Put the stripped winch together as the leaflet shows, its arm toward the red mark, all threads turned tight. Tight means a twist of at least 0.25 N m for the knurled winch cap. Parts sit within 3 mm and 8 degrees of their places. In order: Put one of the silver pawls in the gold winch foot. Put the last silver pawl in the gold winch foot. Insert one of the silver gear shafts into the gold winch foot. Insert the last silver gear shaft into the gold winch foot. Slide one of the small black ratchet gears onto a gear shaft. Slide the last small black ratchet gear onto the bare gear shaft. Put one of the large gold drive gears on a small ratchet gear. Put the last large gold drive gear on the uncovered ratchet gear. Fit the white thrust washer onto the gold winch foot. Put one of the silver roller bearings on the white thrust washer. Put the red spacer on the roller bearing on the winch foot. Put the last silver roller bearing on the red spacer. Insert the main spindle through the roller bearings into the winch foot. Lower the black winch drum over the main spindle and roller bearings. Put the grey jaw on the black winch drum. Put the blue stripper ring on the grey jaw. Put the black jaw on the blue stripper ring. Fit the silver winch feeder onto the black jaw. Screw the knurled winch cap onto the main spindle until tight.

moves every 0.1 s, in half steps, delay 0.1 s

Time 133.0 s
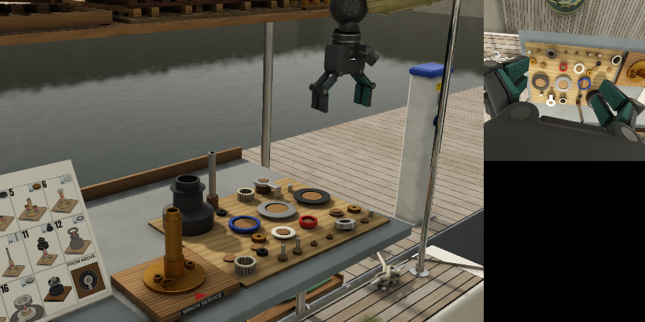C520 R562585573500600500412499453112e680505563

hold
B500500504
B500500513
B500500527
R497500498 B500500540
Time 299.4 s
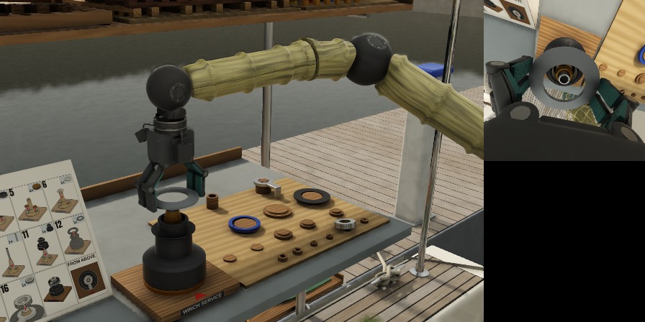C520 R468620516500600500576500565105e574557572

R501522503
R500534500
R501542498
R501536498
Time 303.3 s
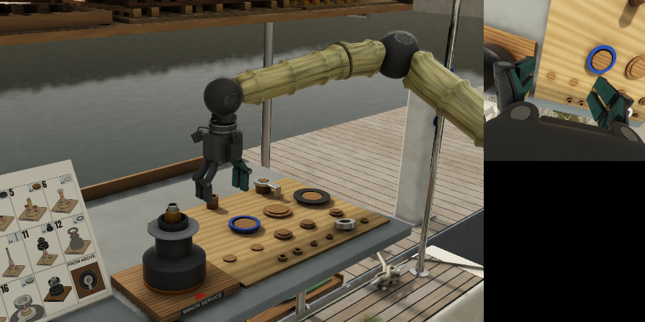C520 R494637562500600500576500565098e601561609

R548578588e554540559
R544572579e548534549
R533560559e536530537
R522546538500500500500
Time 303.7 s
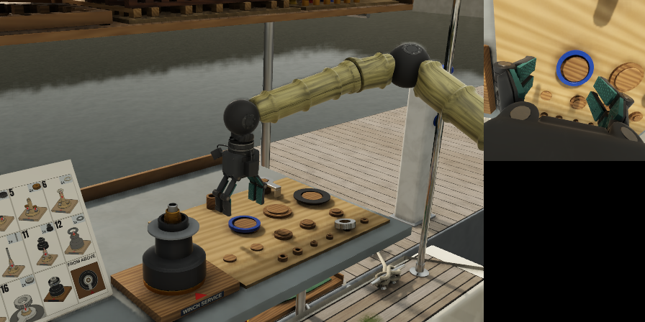C520 R504653581500600500576500565098e613569622

R511534518
R501522505
R500510500
hold
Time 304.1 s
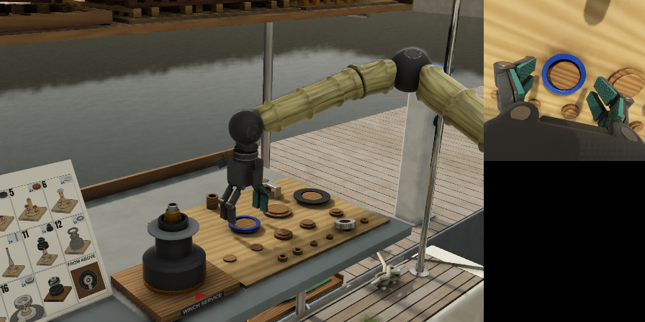C520 R506660584500600500576500565098e616573625

hold
hold
hold
R498498496
R498506496
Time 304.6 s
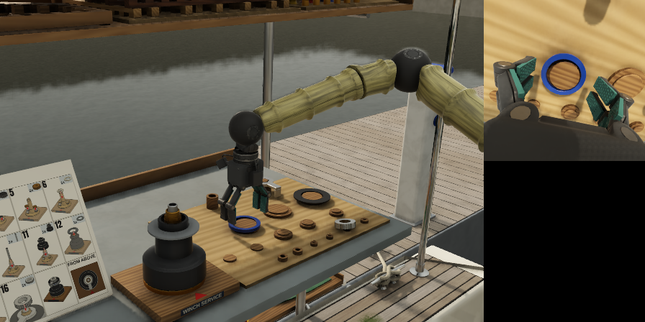C520 R506660584500600500576500565098e616573625

R499518497
R501526498
R501524498
R501518498
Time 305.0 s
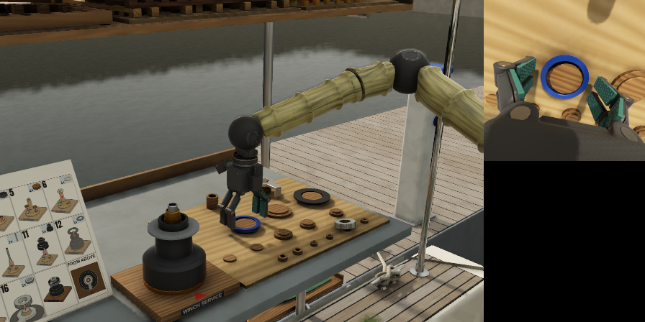C520 R506664584500600500576500565098e615574625

hold
hold
R500498500500500500480
hold
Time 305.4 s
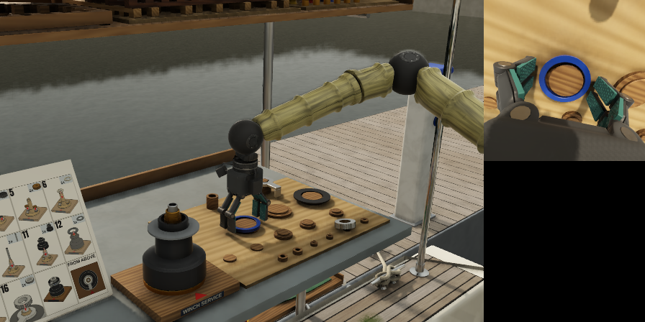C520 R506666584500600500576500565098e614575625

hold
hold
hold
hold
R501486498
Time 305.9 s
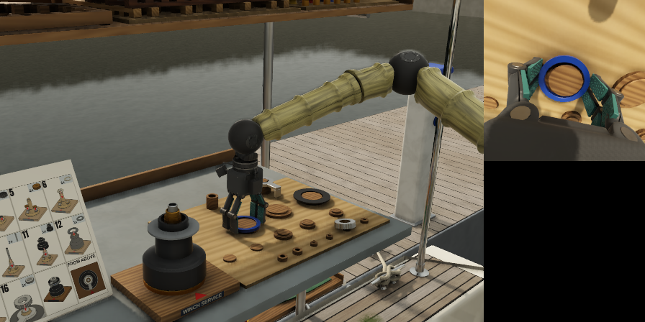C520 R506666584500600500576500565082e614575625

R499472497e504494500
R496460491e502490497
R490456481e493484489
R475444455e476474474
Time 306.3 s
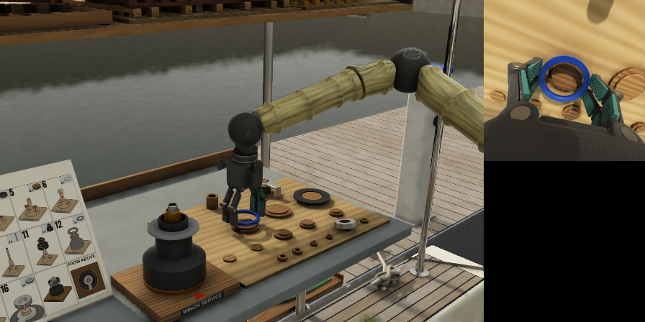C520 R506660583500600500576500565082e615573625

R461434431e458466457
R451426414e446464446
R447420404e441462438
R446418402e441460431
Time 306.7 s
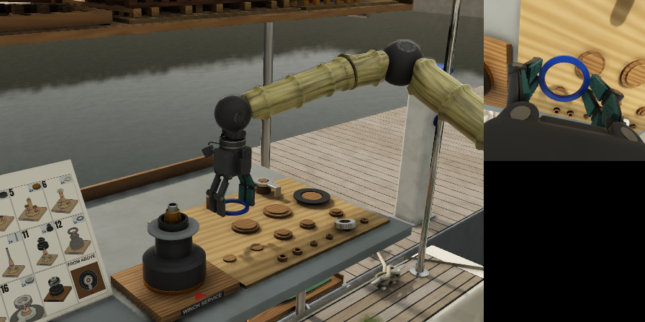C520 R497645567500600500576500565082e607567617

R446418402e441464426
R446418402e442468425
R444418401e442470420
R444420398e442472413
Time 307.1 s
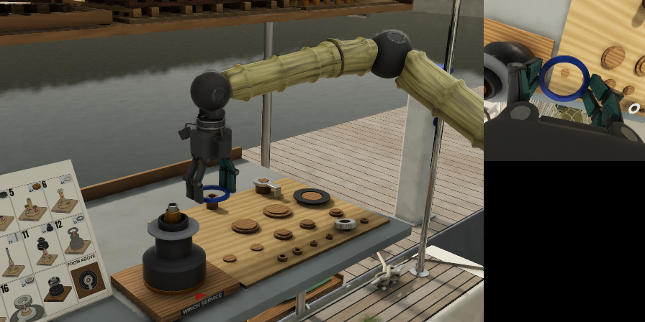C520 R485627546500600500576500565082e594559601

R444426398e443474407
R446450402e443488411
R450474406500500500500e446500418
R459498428e457508435
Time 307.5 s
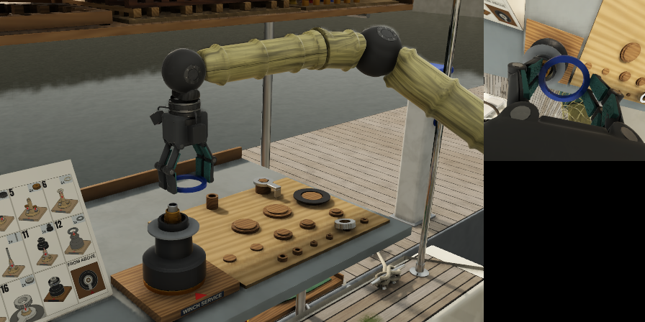C520 R473614525500600500576499565082e582554581

R473510452
R486518476
R497516494
R500512500
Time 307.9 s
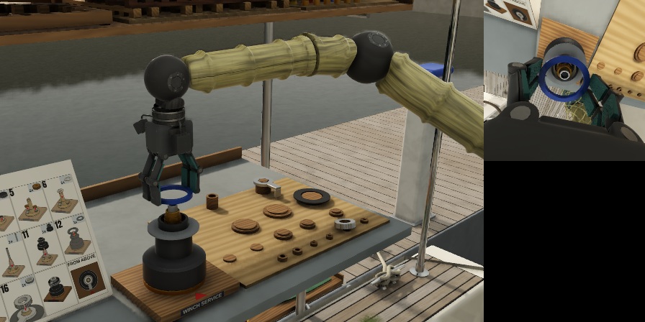C520 R468616515501600500576499565082e574556571

R500504500
hold
hold
R502500501
hold
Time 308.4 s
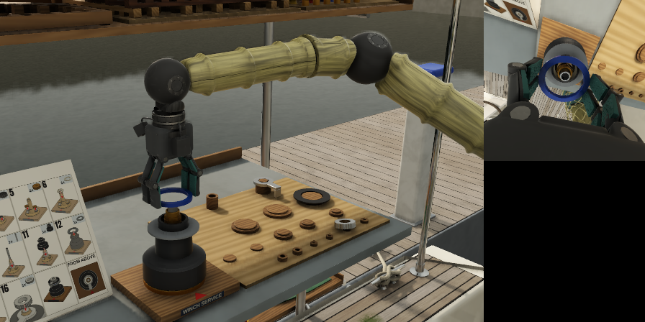C520 R468617515500600500576500565082e574556571

R501506503
R501516503
R501530503
R501542503
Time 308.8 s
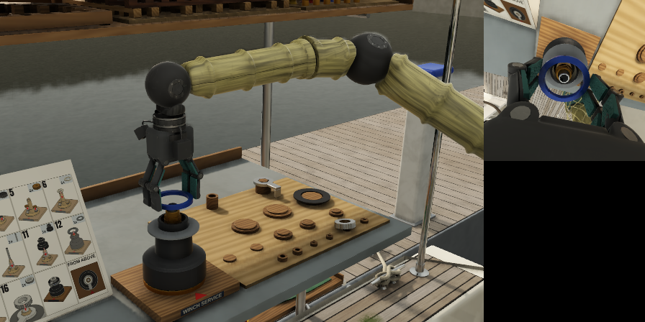C520 R468619516500600500576500565082e574557572

R502542501e493522512
R500532500e494520510
R500524500e497510505
R501520498
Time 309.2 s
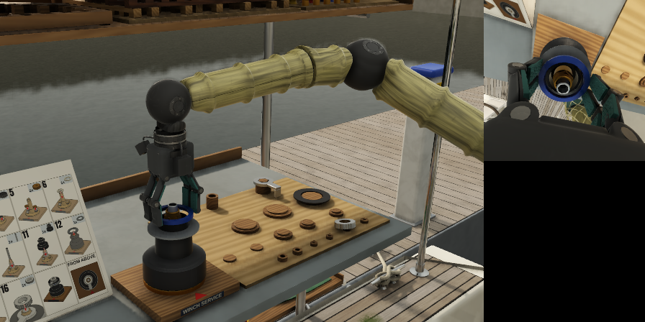C520 R468627516500600500576500565082e573560573

R501518498
R500516500
R500512500
hold
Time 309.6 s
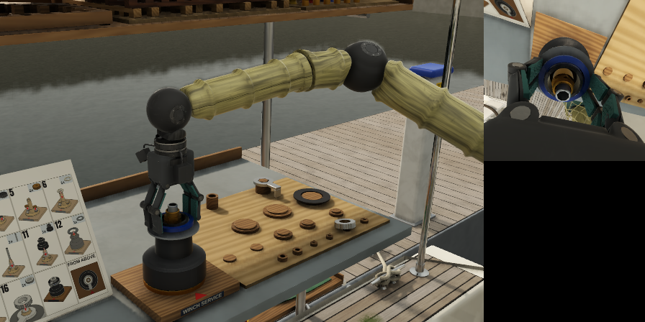C520 R468631516500600500576500565082e573562574

hold
hold
R500500500
R500500500500500500510
R500500500500500500509
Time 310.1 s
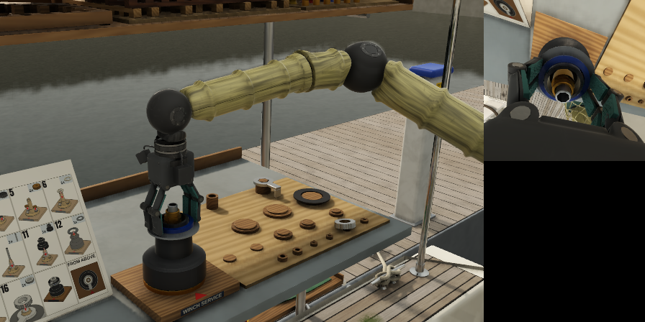C520 R468632516500600500576500565082e572562574

hold
hold
hold
hold
R500486500
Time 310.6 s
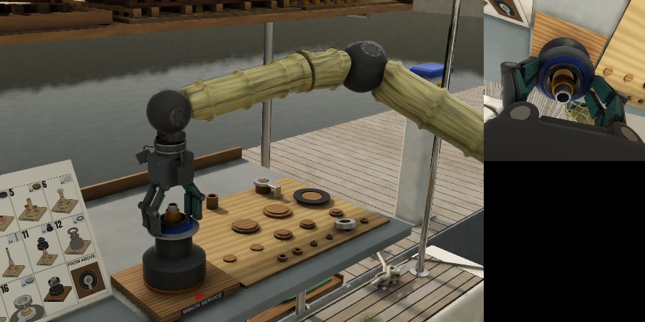C520 R468632516500600500576500565091e572562574

R502470501
R505456503
R508452507e511484504
R513452517
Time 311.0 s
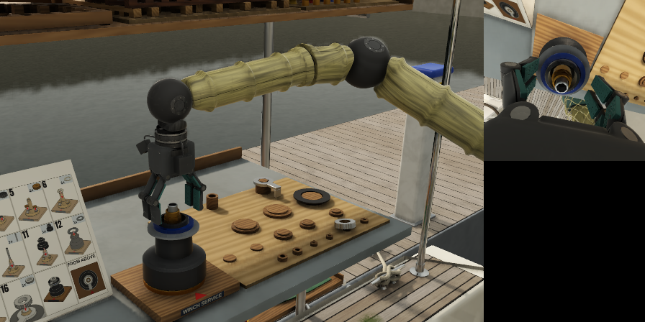C520 R469625517500600500576500565091e574559574

R523458532500500500521
R542466555
R560478576e562482573
R573496593e572492591
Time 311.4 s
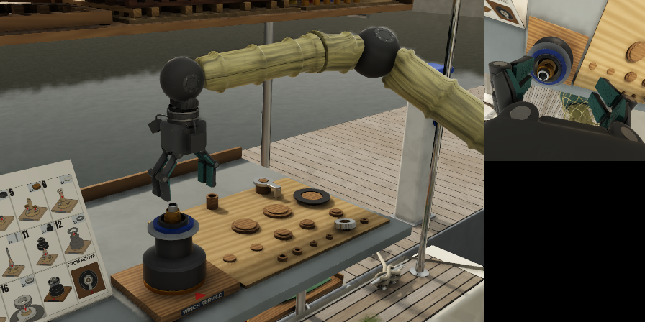C520 R476617526500600500576500565111e580554580

R580514602e578500596
R580526605e582504594
R580534602e583510588
R578542601e583518583
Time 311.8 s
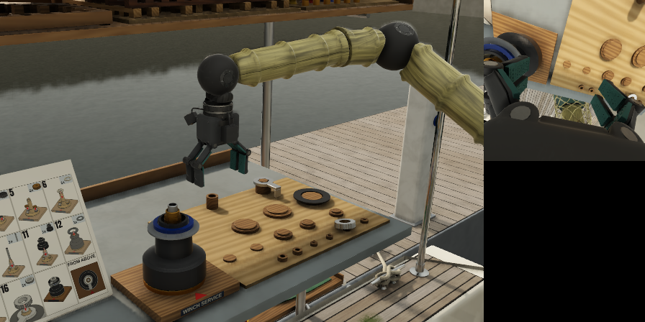C520 R492620547499600500576500565112e597554600

R578546601e583524580
R578546601e586526575
R578546601e587528569
R577546598e587530565
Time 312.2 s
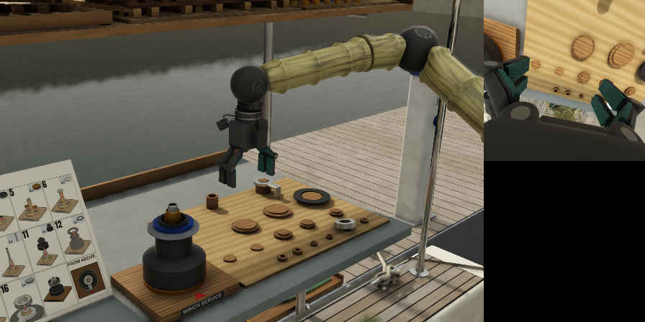C520 R509630569500600500576500565112e616558618

R577546598e589534561
R577544598e591536555
R576546600e594538550
R576544600e592538544
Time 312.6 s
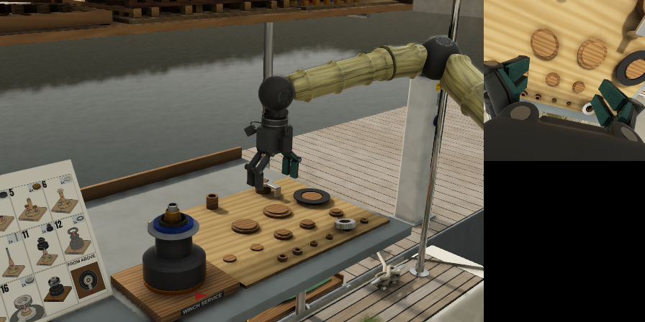C520 R526641591500600500576500565112e636566631

R577544598e594542541
R577544598e593542535
R575546597e589546531
R571542590e583544525
